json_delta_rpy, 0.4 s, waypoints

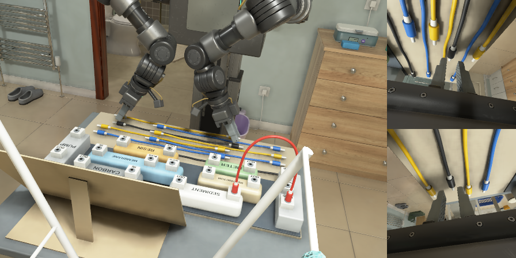R 435 -232 52, 2 -48 -88, 100 5 0, 23. L 420 156 52, -2 50 -86, -100 -3 0, 19. Base. Camera 1370 210 648, -83 -17 -53, -25 96 9

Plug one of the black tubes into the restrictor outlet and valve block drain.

{"right": {"position": {"x": 0.8, "y": 0.5, "z": -25.7}, "rotation": {"roll": -1.8, "pitch": -0.1, "yaw": -0.5}}, "left": {"position": {"x": 0.9, "y": 0.4, "z": -26.0}, "rotation": {"roll": -0.1, "pitch": -0.1, "yaw": -0.1}}}
